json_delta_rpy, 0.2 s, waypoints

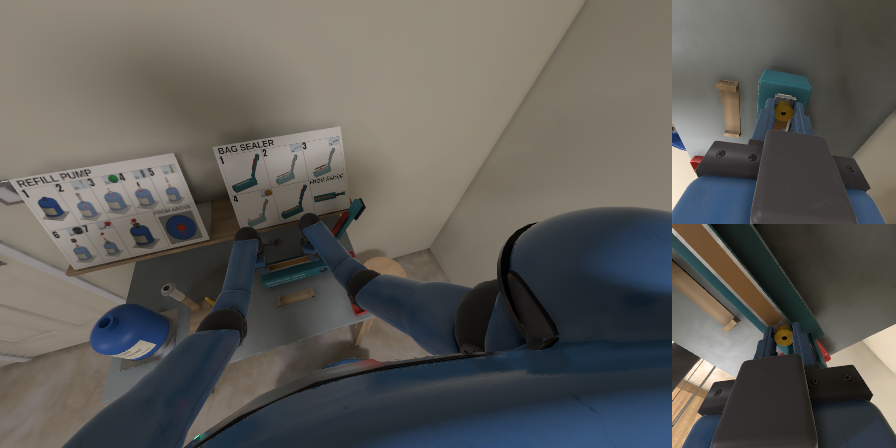R 577 -110 109, 0 0 -100, 85 -52 0, 26. L 592 100 110, 0 0 -100, 100 -7 0, 26. Base. Camera 99 -26 968, 56 -21 -80, -35 -94 0

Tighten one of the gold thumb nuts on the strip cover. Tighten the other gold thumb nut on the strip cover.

{"right": {"position": {"x": 0.5, "y": -0.2, "z": 0.0}, "rotation": {"roll": -0.1, "pitch": -0.1, "yaw": -0.1}, "grip": 0.17}, "left": {"position": {"x": -0.1, "y": -0.1, "z": -0.5}, "rotation": {"roll": 0.0, "pitch": 0.1, "yaw": 0.0}, "grip": 0.16}, "base": {"forward": -0.1, "left": 0.0, "turn_left": 0.0}}
